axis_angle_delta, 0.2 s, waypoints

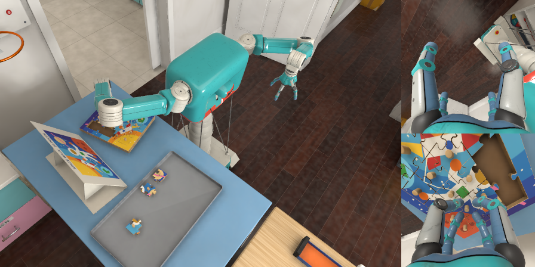R -271 -445 76, -1 0 -100, -94 -34 1, 26, tips 0 -20 123, 20 0 123, 0 20 123, -20 0 123. L 368 205 211, 0 0 -100, 0 -100 0, 126, tips 0 73 123, 73 0 123, 0 -73 123, -73 0 123. Base. Camera 676 -901 1277, -34 46 -82, 76 65 5

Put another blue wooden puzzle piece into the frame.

right position: 5.8 -2.6 -0.1; rotation: -0.06 -1.00 0.00 0.2; gripper: 2.6; thumb: 0.0 0.0 0.0; index: 0.1 0.0 0.0; middle: 0.0 0.0 0.0; ring: 0.0 0.0 0.0
base: 0.0 0.0 0.0
